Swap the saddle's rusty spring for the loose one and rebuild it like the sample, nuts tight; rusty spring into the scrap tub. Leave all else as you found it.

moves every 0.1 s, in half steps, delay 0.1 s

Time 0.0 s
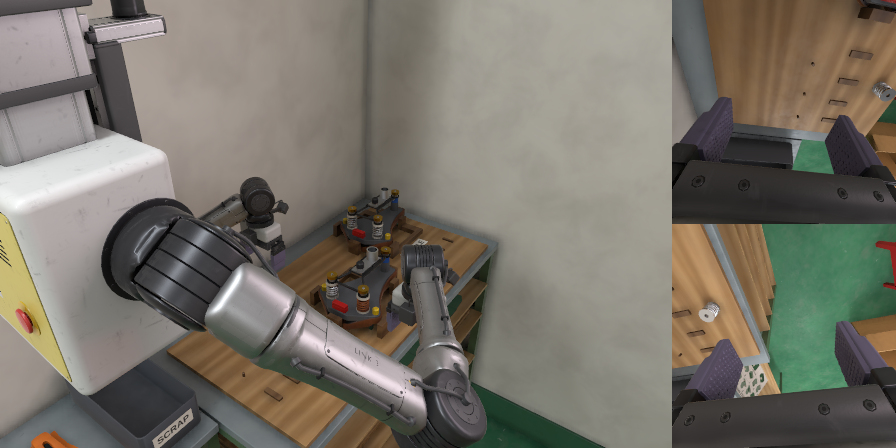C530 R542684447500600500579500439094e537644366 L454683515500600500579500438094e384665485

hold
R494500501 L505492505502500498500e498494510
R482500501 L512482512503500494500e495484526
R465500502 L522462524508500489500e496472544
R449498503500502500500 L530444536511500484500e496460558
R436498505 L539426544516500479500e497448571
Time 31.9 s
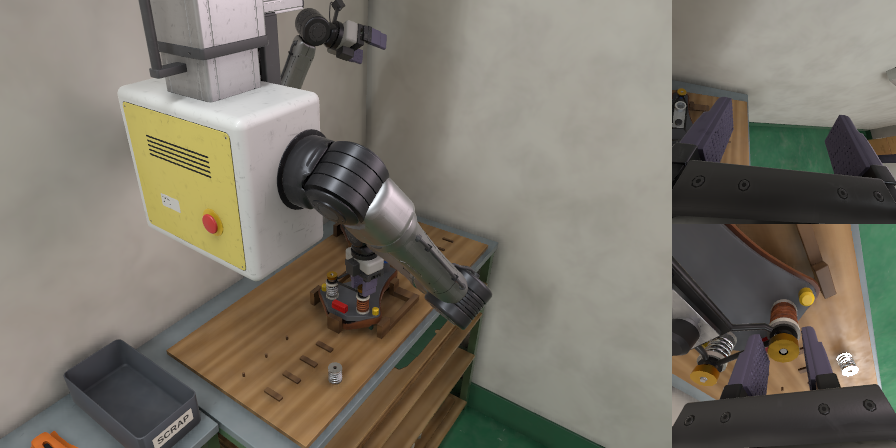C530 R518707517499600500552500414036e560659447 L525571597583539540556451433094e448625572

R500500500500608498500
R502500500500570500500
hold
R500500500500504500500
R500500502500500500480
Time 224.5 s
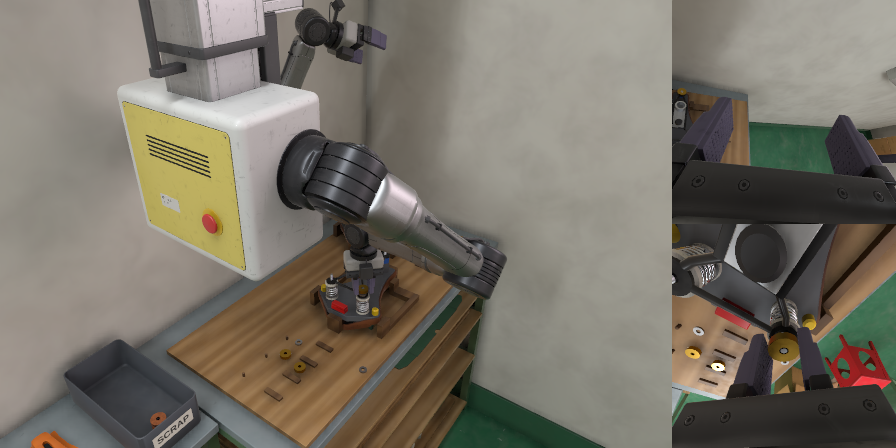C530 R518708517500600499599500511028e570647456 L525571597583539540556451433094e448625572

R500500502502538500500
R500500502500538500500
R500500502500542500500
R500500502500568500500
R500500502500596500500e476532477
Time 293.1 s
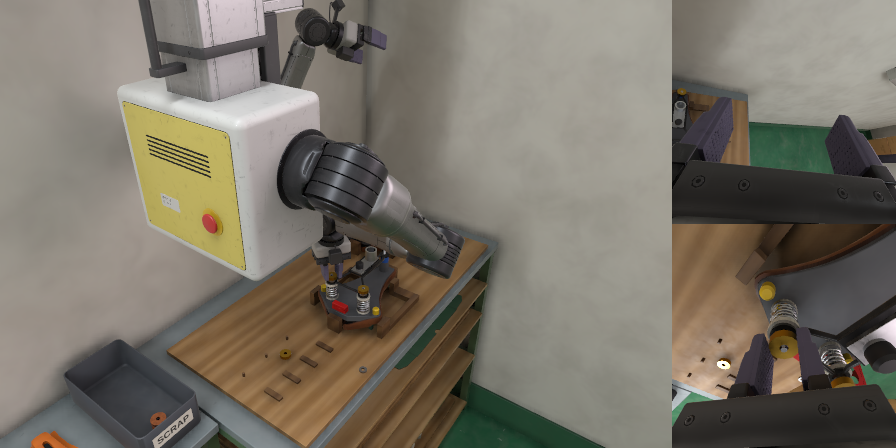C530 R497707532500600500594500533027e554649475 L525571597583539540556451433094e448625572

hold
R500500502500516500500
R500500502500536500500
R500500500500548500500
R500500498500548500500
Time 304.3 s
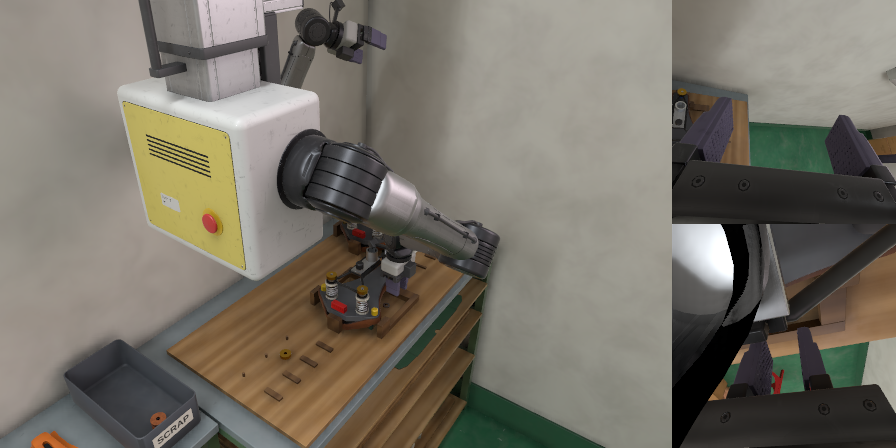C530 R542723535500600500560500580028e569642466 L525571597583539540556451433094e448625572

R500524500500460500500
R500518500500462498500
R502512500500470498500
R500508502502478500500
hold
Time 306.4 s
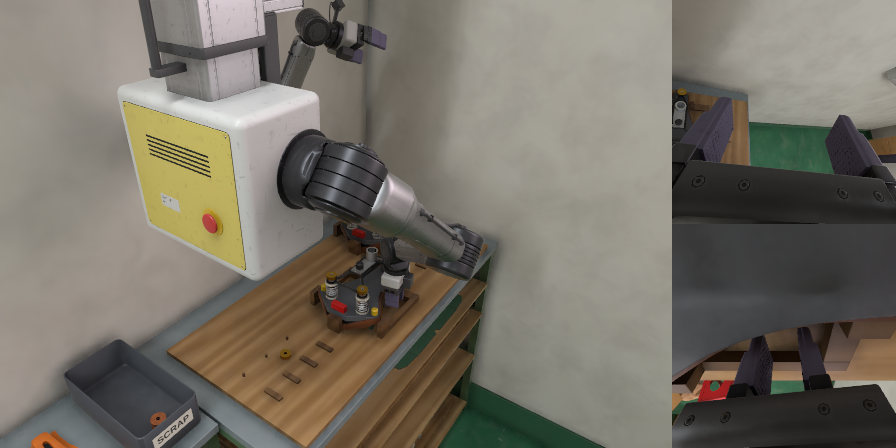C530 R541734536500600500543500590028e562646469 L525571597583539540556451433094e448625572

R496510501500498500500
R496510501500492500500
R496510501500488500500
R493510503500486500500
R493508503500486500500
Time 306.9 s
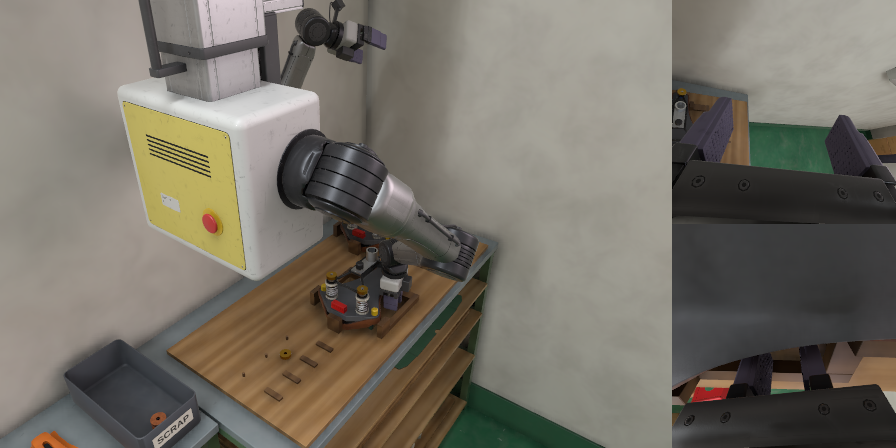C530 R540737537500600500538500592028e560647470 L525571597583539540556451433094e448625572

R494508501500486500500
R496506501500490500500
R496506501500494500500
R496504501e499496508
R498502500500498500500
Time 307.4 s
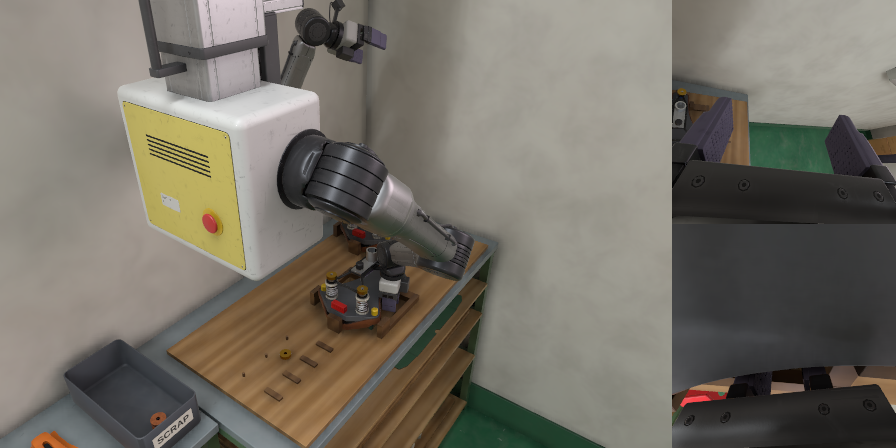C530 R538739537500600500530500595028e558648472 L525571597583539540556451433094e448625572

R500500502
hold
hold
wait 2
R500502500500500500487
hold
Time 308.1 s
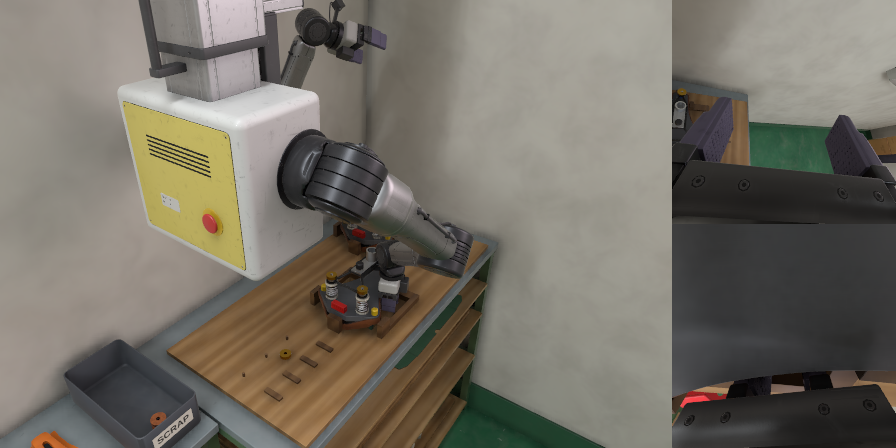C530 R538739537500600500529500596028e558647472 L525571597583539540556451433094e448625572

hold
hold
hold
hold
hold
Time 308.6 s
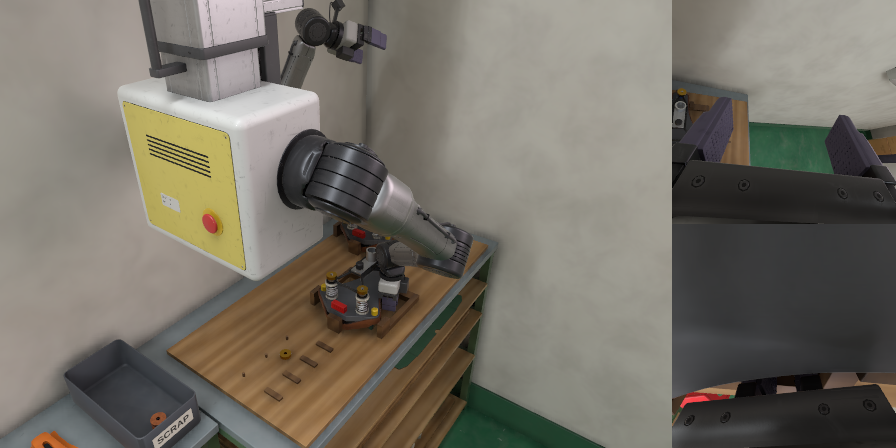C530 R538739537500600500529500596018e558647472 L525571597583539540556451433094e448625572

R500500500500500500496
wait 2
R504498499
R507496497
R509494497
R509492497
R509488497
R509486497
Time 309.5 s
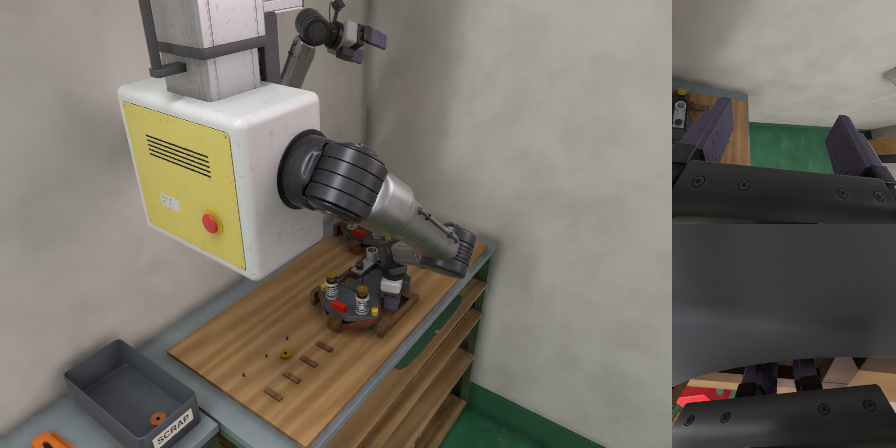C530 R540738537500600500529500596018e560647472 L525571597583539540556451433094e448625572

R507484497
R507480497
R507472497500492500500
R509464497500484500500
R509454497500474500500
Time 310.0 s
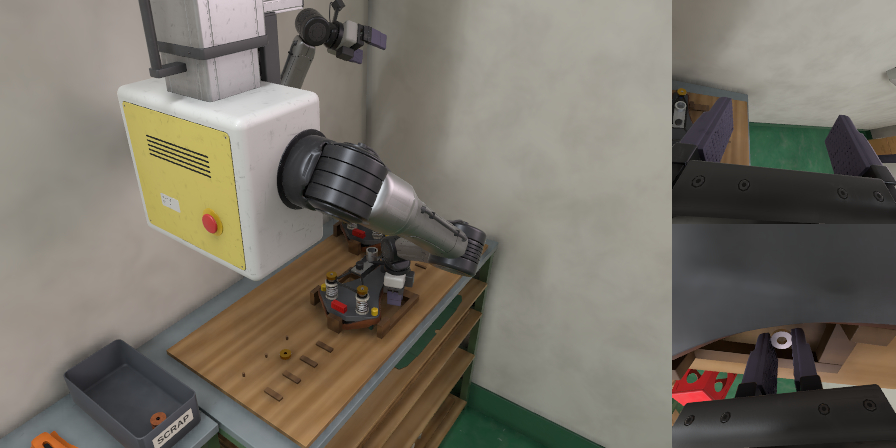C530 R542732536500600500526500597018e564644470 L525571597583539540556451433094e448625572

R509448497500466500500
R511440504500462500500
R510434510500460500500
R511430520500460500500
R509432528498462500500
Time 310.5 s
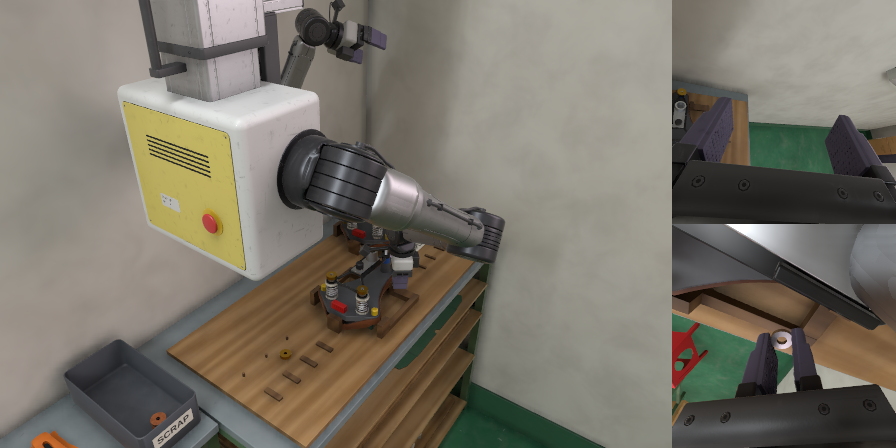C530 R544717537500600501495499600018e572636469 L525571597583539540556451433094e448625572

R505434540498462500500
R501438551500462500500
R495450560500462500500
R488460567500462500500e474470556
R480474567500460500500
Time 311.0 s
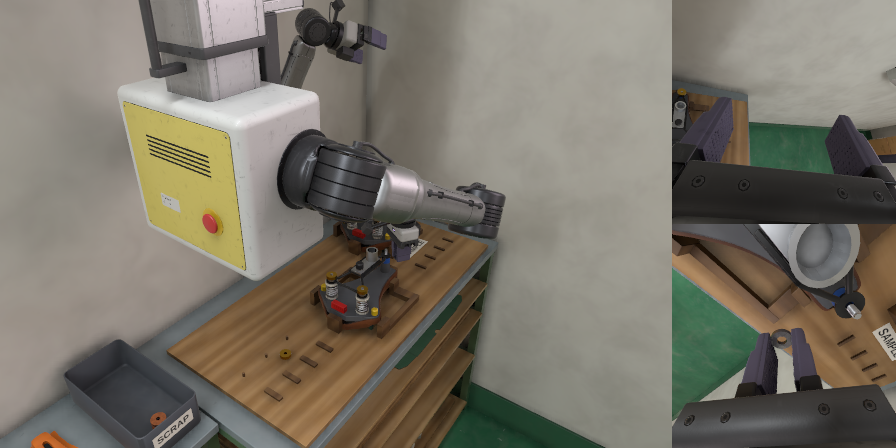C530 R545702549500600500461500592018e573627477 L525571597583539540556451433094e448625572

R476484565500460500500
R474496554500462500500
R476502544502462500500
R480506531502462500500
R486506520500462500500
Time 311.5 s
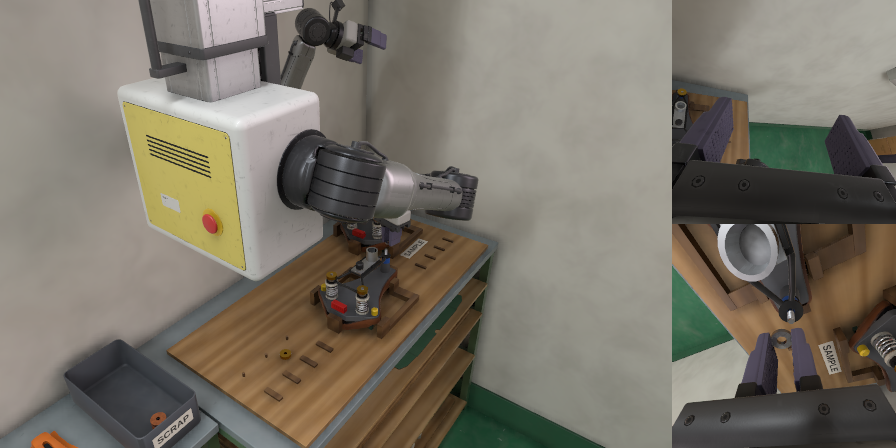C530 R539699563500600500432500573018e562624490 L525571597583539540556451433094e448625572

R492502511500470500500
R497500504500480500500
R498500502
hold
R498500500500500500500
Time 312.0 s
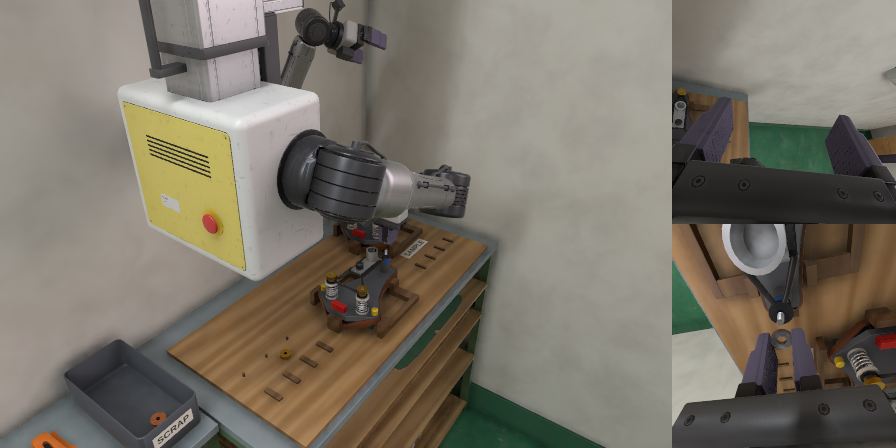C530 R537700566500600500419500559018e559624492 L525571597583539540556451433094e448625572

hold
R502502498
R502506500
R502510498
R500510498
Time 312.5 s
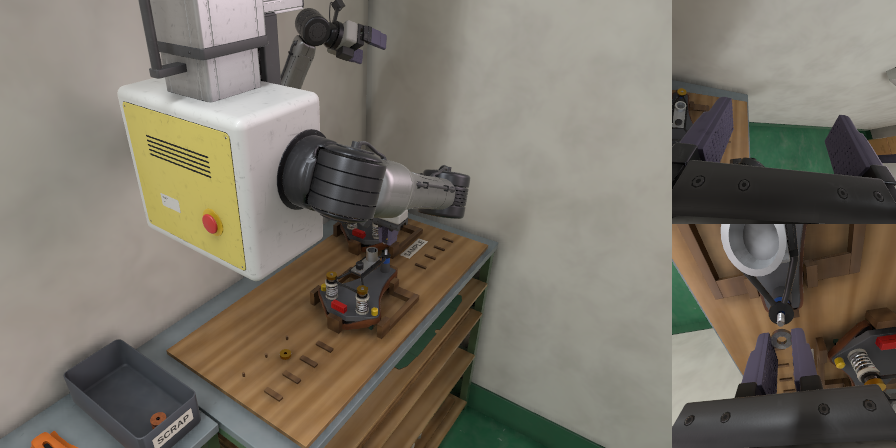C530 R537701565500600500419500559018e559624492 L525571597583539540556451433094e448625572

R503510496
R502512498
R502514498
R500512500
R500512500
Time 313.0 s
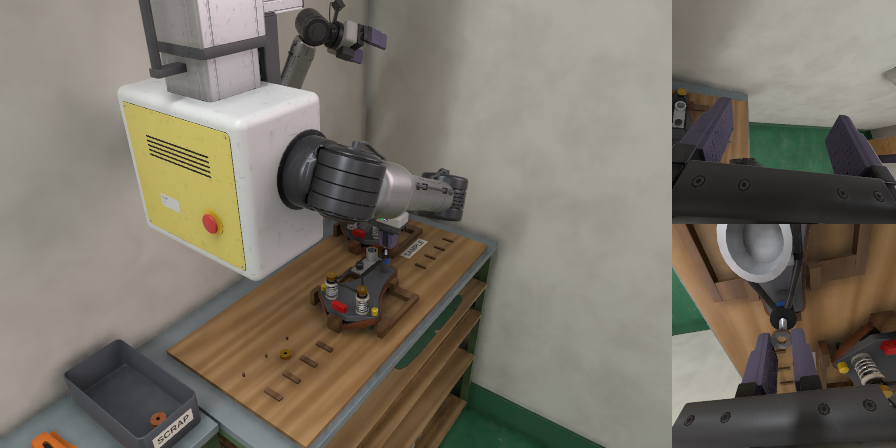C530 R538704565500600500419500559018e558626492 L525571597583539540556451433094e448625572

R500512500
R500512500
R500510500
R500508500
R500508500
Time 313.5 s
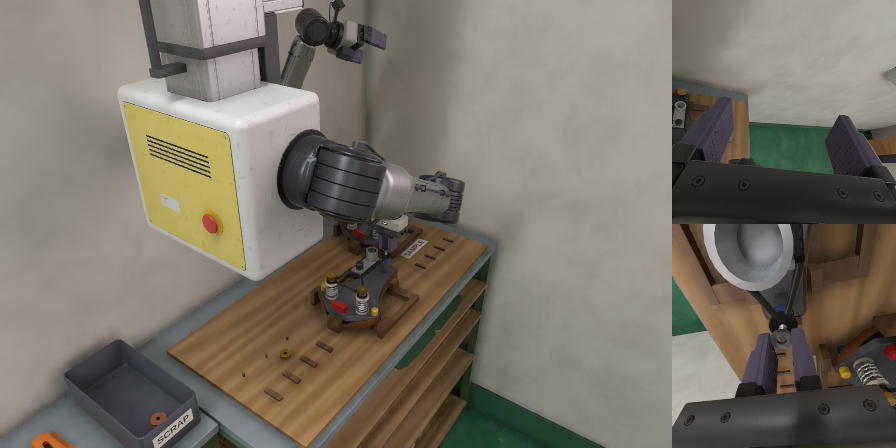C530 R538706565500600500419500559018e556627492 L525571597583539540556451433094e448625572

R500510500
R500512500
R500512500
R500512500
R500512500
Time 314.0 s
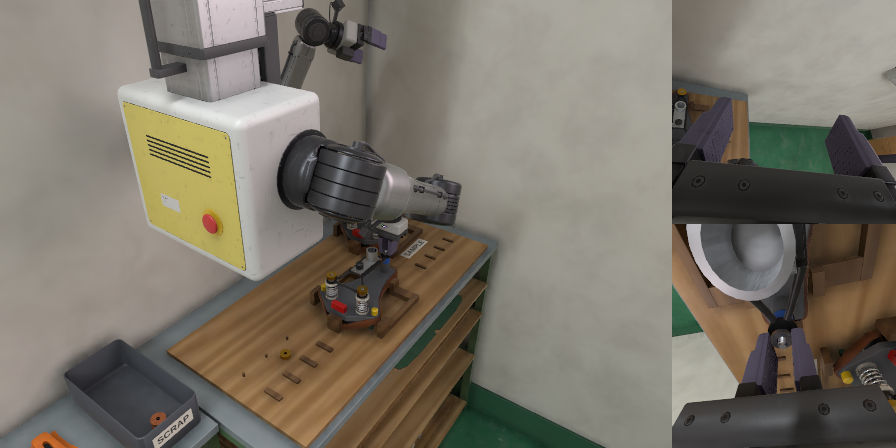C530 R538709565500600500419500559018e555629493 L525571597583539540556451433094e448625572

R500508500
R500504500
R500504500
hold
hold
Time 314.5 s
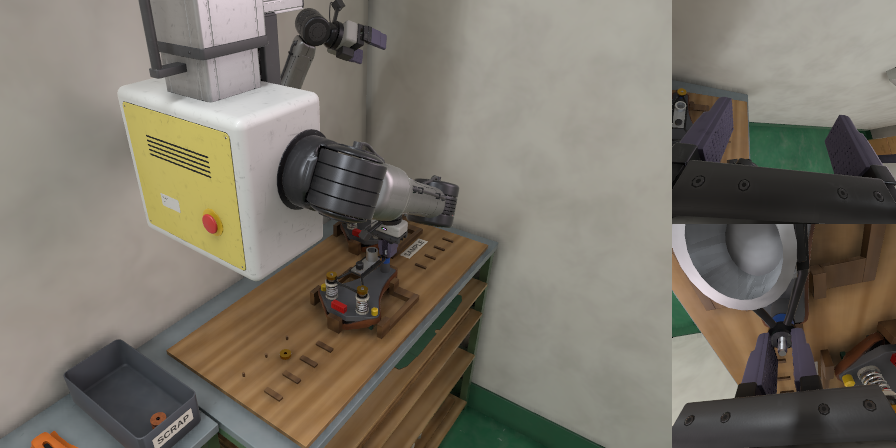C530 R538711565500600500419500559018e553630493 L525571597583539540556451433094e448625572

R500500500500500500510
R500500500500500500509
hold
hold
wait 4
R500492500
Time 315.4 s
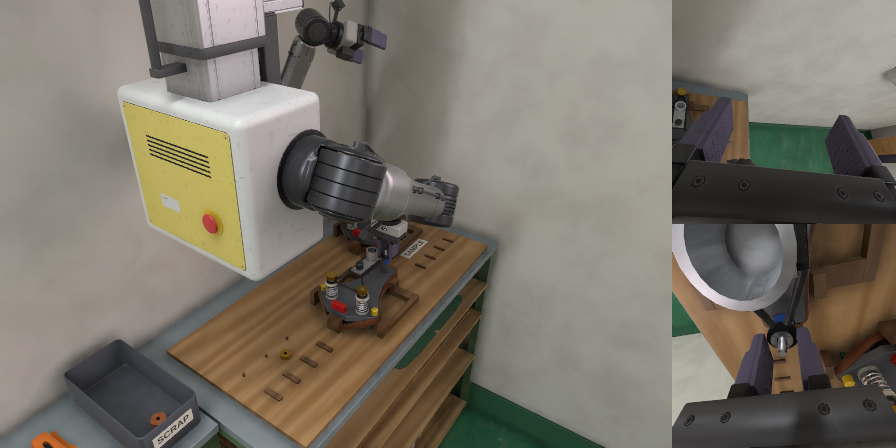C530 R538711565500600500419500559027e553630493 L525571597583539540556451433094e448625572

R500482500
R502468500e520478500
R500458498500500500515e525472498
R495438493500498500500e536464494
R485422483e547456488
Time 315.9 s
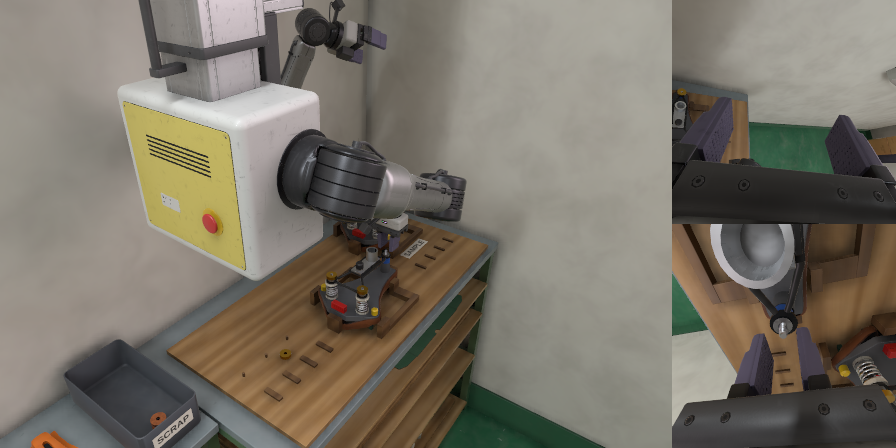C530 R537704565500600500419500559027e557626492 L525571597583539540556451433094e448625572

R466422463500494500500e550462483
R447438442500492500500e547472474
R432464425498492500500
R427488418498492500500
R424506415500492502500
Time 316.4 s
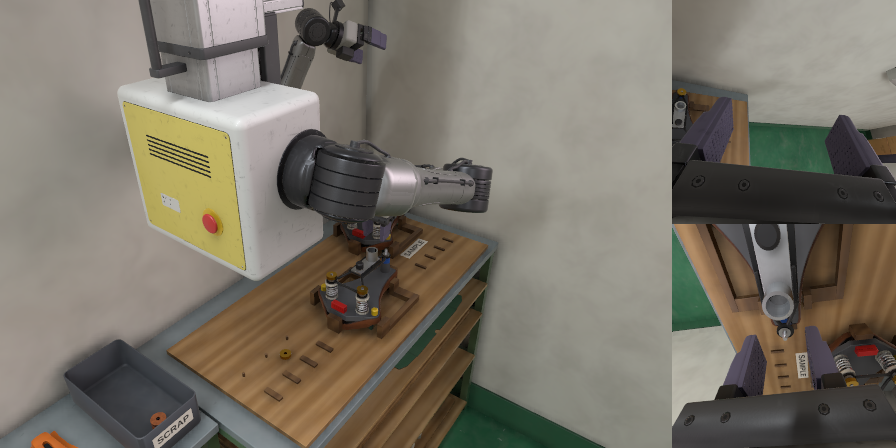C530 R526688552501600500416500554042e569618487 L525571597583539540556451433094e448625572

R422518415500492502500
R424526415498492502500
R425532417498490500500
R427534420500490500500
R427538420500492500500
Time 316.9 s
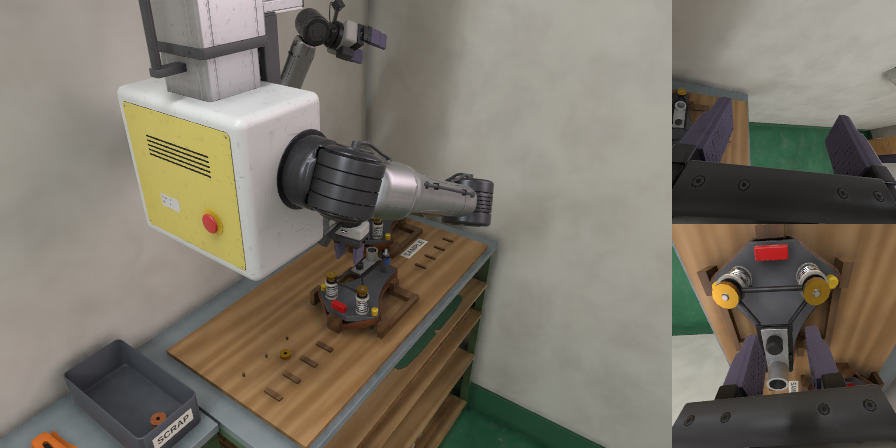C530 R507694530500600500412500548042e569624483 L525571597583539540556451433094e448625572

R429540420498492502500
R429542422498492502500
R428544424500492500500
R429546422500492500500
R431548422500492500500
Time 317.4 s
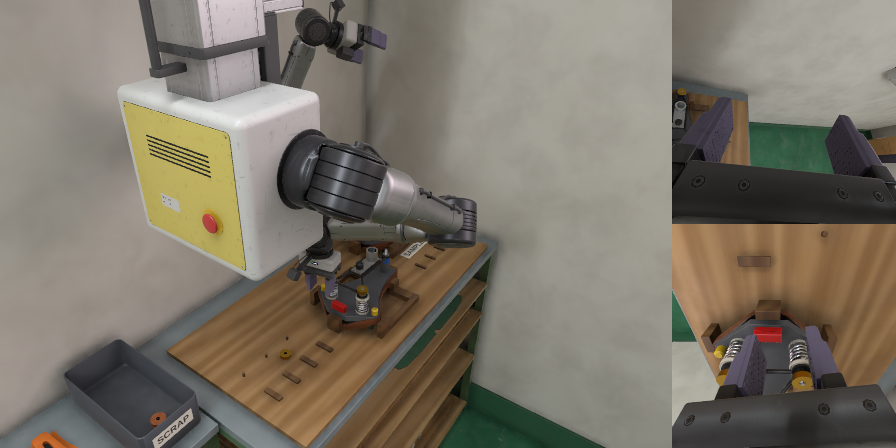C530 R488705510500600500409500541042e562636481 L525571597583539540556451433094e448625572

R434552425500492500500
R435556429500490500500
R439562432500490500500
R449564444500492500500
R463562457500492500500
